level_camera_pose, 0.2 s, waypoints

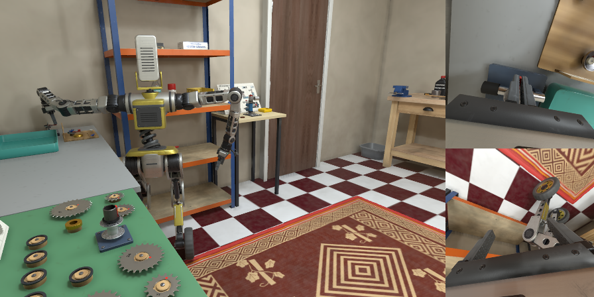R -34 642 1807, -33 94 10, -28 0 -96, 110. L -1154 344 1902, 14 99 9, 55 0 -83, 5. Base. Camera 1244, 0 28 96, 100 2 0
R492661702467594510472500404110 L212586726514599509555500417005 B500500500

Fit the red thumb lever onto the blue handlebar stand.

R491661702 L212587726514599509555500417016
